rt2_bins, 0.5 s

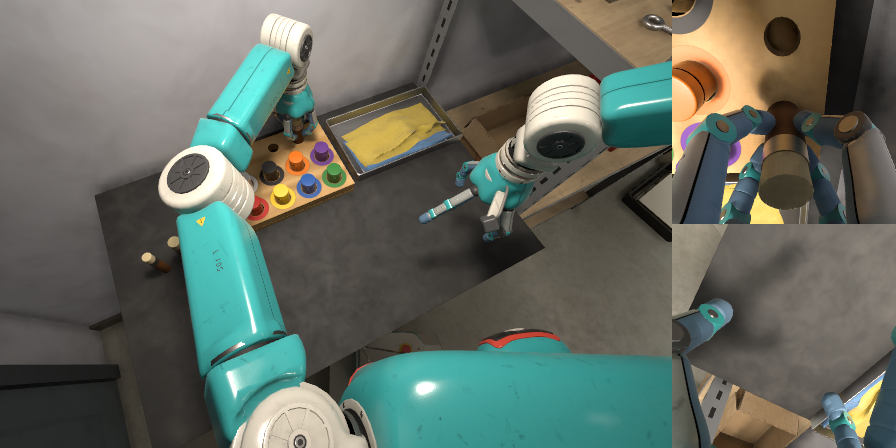R 370 1 171, 1 0 -100, 95 30 1, 92, tips 0 -53 123, 96 0 108, 0 52 123, -96 0 109. L 610 326 69, 1 0 -100, 31 95 0, 22, tips 0 18 124, 18 0 123, 0 -17 124, -18 0 123. Base. Camera 122 248 642, 41 -3 -91, 2 -100 4

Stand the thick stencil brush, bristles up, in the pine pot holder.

0 128 128 128 128 128 128 68 128 128 128 128 128 128 128 128 128 128 128 128 128 128 121 128 128 128 240 128 128 128 128 128 128 128 128 128 128 128 128 128 128 128
